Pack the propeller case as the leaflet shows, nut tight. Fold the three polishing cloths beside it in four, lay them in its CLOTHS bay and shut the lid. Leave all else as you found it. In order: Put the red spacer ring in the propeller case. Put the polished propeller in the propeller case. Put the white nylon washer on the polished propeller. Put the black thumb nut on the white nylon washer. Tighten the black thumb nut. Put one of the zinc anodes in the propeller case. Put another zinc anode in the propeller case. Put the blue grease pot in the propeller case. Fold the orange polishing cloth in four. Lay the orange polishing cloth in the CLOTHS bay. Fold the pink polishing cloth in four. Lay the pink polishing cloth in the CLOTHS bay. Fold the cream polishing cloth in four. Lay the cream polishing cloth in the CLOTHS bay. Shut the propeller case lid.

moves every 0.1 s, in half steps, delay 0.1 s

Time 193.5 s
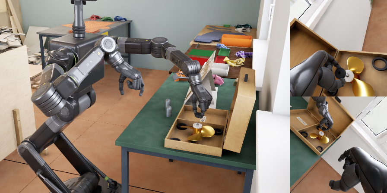C521 R488621567500600500599500489041t515508624i515585626m506543574r490540566l479539560e415612522 L565658596500600500453500588017t514476624i515432625m506455562r490457556l478458551e521599688

L500514500
L500516500
L501514502
L498510501
L499506503
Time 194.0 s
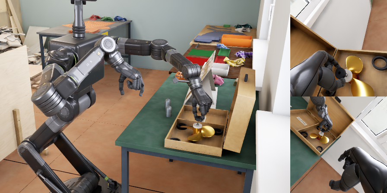C521 R488621567500600500599500489041t515508624i515585626m506543574r490540566l479539560e415612522 L565662596500600500453500588017t514476624i515432625m506455562r490457556l478458551e521602687

hold
L499500503
Lt502488498
hold
hold
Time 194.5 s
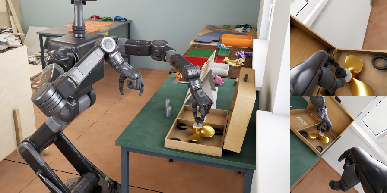C521 R488621567500600500599500489041t515508624i515585626m506543574r490540566l479539560e415612522 L565663595500600500453500588017t514476624i515432625m506455562r490457556l478458551e521603687

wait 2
L499498503
L499500503
L499502503
L499502503
hold
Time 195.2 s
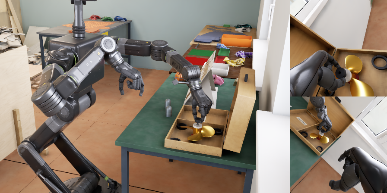C521 R488621567500600500599500489041t515508624i515585626m506543574r490540566l479539560e415612522 L565663595500600500453500588017t515476624i515432625m506455562r490457556l478458551e521603687

L499500503
L499502503
hold
L499500503
L499502503
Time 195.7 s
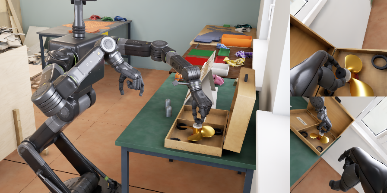C521 R488621567500600500599500489041t515508624i515585626m506543574r490540566l479539560e415612522 L565664596500600500453500588017t516476624i515432625m506455562r490457556l478458551e521604687

Le499494496
L499502503
hold
L499502503
L499502503
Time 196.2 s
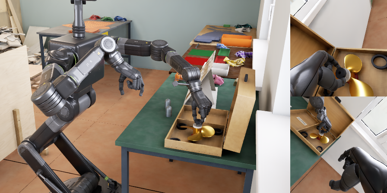C521 R488621567500600500599500489041t515508624i515585626m506543574r490540566l479539560e414612522 L565665596500600500453500588017t516476624i515432625m506455562r490457556l478458551e521603686

L499502503
L499500503
L499502503
hold
L499498503
hold
Lt499488497
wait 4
L501498502500508500500
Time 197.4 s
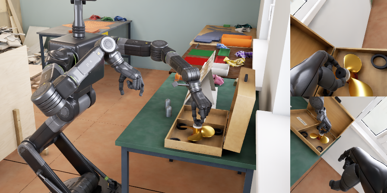C521 R488621567500600500599500489041t515508624i515585626m506543574r490540566l479539560e415612522 L565666596500600500453500588017t516476624i515433625m506455562r490457556l478458551e521603686

L499500503500520500500
L499500503500528500500
L499500503500528500500
L499500503500528500500
L499500503500528500500
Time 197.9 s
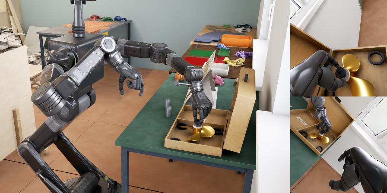C521 R488621567501600500599499489041t515508624i515585626m506543574r490540566l479539560e415612522 L565666595500600501467499595017t516476624i515433625m506455562r490457556l478458551e520607685

L499500503500530500500
L499500503500530500500
L499500503500528500500
L499500503500528500500
L499500503500520500500
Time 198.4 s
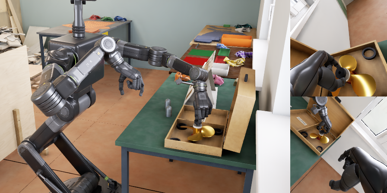C521 R488621567500600500599500489041t515508624i515585626m506543574r490540566l479539560e415612522 L565666595500600501492499600017t516476624i515433625m506455562r490457556l478458551e518610680

hold
hold
hold
Lt501494499i501506499m500500501r500500501l500500501
Lt500503500i500497500m500500502r500501502
Lt500505500i500495500m500500503l500501502
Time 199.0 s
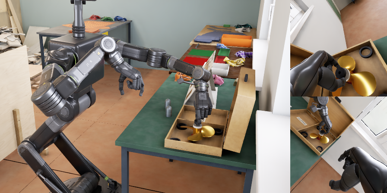C521 R488621567500600500599500489041t515508624i515585626m506543574r490540566l479539560e415612522 L565666595500600500501500600017t516476624i515432625m506455563r490457556l478458551e517611677

Lt500504500i499496500r500501502l501501502
Lt501503500m500500502r500500502l501501502
Lt502501500m500501502r500500502
Lt502499500i500501500l500500501
Lt501496500i500504500m500500502r500500501l500500501
Lt500491499i501509499r500500501
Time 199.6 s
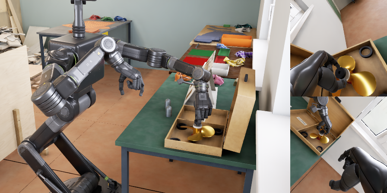C521 R488621567500600500599500489041t515508624i515585626m506543574r490540566l479539560e415612522 L565666595500600501501499600024t518480624i515428625m506455567r490458559l478459554e517611677

Lt500487498i502513498
Lt497489498i502512498m500500501r500500501l501500501
hold
Lt495489498i503511497
Lt494488498i504511497
Lt493487498i506512497
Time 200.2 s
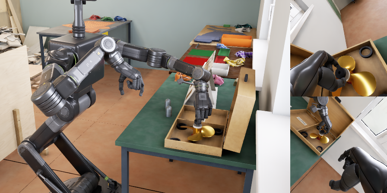C521 R488621567501600500599499489041t515508624i515585626m506543574r490540566l479539560e415612522 L565666595500600501501499600017t516476624i516432626m506455568r490458561l479459555e517611677

Lt493486498i506513497
Lt494484498i506514497m500500501
Lt496484498i504514497
Lt498485498i501514497
Lt495497500i503503500
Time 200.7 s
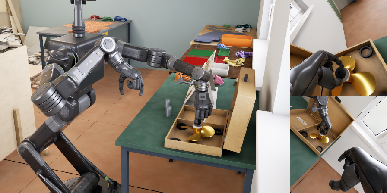C521 R488621567501600500599499489041t515508624i515585626m506543574r490540566l479539560e415612522 L565666595500600501500499600011t503472624i529437625m506455569r490458561l479459555e517611677

Lt495500500i503500500r500500501
Lt495502500i503498500
Lt500504500i500495500
Lt508508500i492492500
Lt517509500i484491500
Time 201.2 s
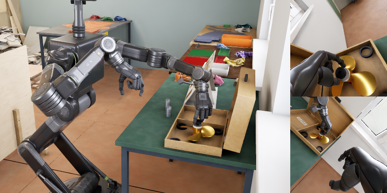C521 R488621567500600500599500489041t515508624i515585626m506543574r490540566l479539560e415612522 L565666595500600501500499600010t496471624i534437625m506455569r490458562l479459556e517611677

Lt519507500i482494500
Lt513502499i488500499
Lt506494499i495507499
Lt501488498i500512498
Lt501488498i502512498
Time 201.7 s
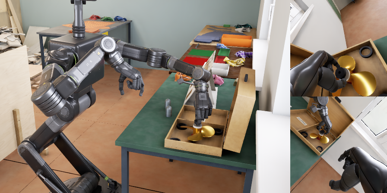C521 R488621567501600500599499489041t515508624i515585626m506543574r490540566l479539560e415612522 L565666595500600501501499600020t517478624i515430625m506455569r490458562l479459556e517611677

Lt498489498i502511498
Lt497490498i503511498
Lt495489498i504511497
Lt494488498i506512497
Lt493487498i506513497
Lt494485498i506513497
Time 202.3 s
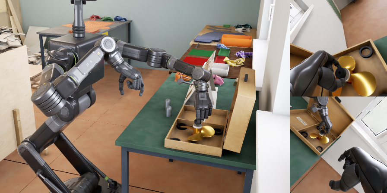C521 R488621567500600500599500489041t515508624i515585626m506543574r490540566l479539560e415612522 L565666595500600501501499600017t513476624i519433625m506455569r490458562l479459556e517611677

Lt496484498i504514497
Lt498484499i502514497
Lt500485499i499513497
Lt495499500i503501500
Lt495502500i503498500
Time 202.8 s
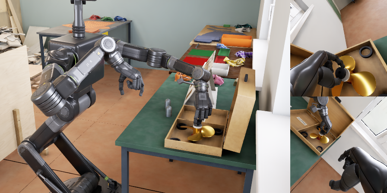C521 R488621567501600500599499489041t515508624i515585626m506543574r490540566l479539560e415612522 L565666595500600501500499600007t500469624i531439625m506455569r490458562l479459556e517611677

Lt497504500i502496500
Lt505507500i496493500
Lt514509500i487491500
Lt519508500i482493500
Lt516504500i485497500
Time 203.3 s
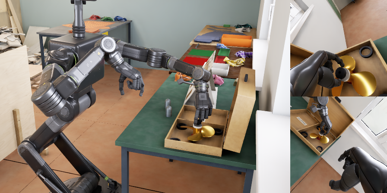C521 R488621567500600500599500489041t515508624i515585626m506543574r490540566l479539560e415612522 L565666595500600501501499600016t502475625i529432625m506455569r490458562l479459556e517611677

Lt509497499i493504499
Lt504490498i499510498
Lt501487498i501513498
Lt498489498
Lt497490498i502511498
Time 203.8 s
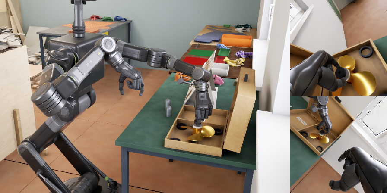C521 R488621567500600500599500489041t515508624i515585626m506543574r490540566l479539560e415612522 L565666595500600501501499600017t517476624i515432625m506455569r490458562l479459556e517611677

Lt496489498i504511498
Lt495488498i506512497
Lt493487498i506512497
Lt493486498i506513497
Lt495485498i505514497
Lt497484498i503514497
